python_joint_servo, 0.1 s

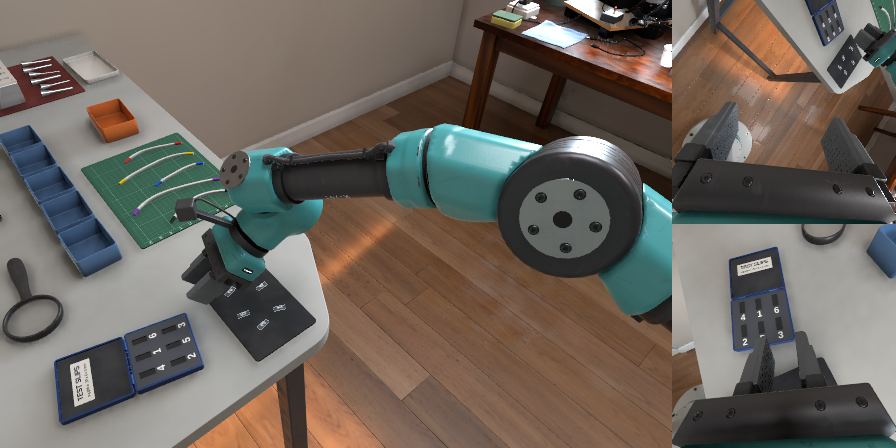R joints -9 68 50 36 44 96, 850 -1 77, 30 72 -63, 92 -38 0, 27. L joints 2 8 128 146 -13 52, 488 203 251, 54 -15 -83, 36 -85 39, 94. Camera 397 194 643, 49 -53 -69, -72 -69 2
right.servo_j([-0.158, 1.185, 0.879, 0.620, 0.769, 1.672])
right.gripper.move(0.027)
left.servo_j([0.031, 0.139, 2.231, 2.541, -0.224, 0.909])
left.gripper.move(0.094)

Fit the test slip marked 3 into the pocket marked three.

right.servo_j([-0.132, 1.171, 0.900, 0.623, 0.893, 1.549])
left.servo_j([0.030, 0.139, 2.231, 2.540, -0.225, 0.911])
